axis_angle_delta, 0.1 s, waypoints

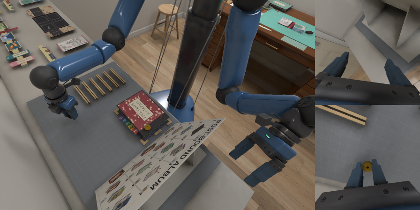R 672 -117 65, 0 0 -100, -39 92 -1, 26. L 461 496 224, 69 -15 -71, -69 -45 -57, 94. Base. Camera 724 353 670, -47 -32 -82, -65 76 8

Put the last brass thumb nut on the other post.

right position: -0.1 -0.2 0.0; rotation: 0.42 0.48 -0.77 0.7; gripper: 1.5
left position: -0.1 -0.2 0.1; rotation: -0.92 0.24 0.31 0.1
base: -3.1 -6.3 8.9
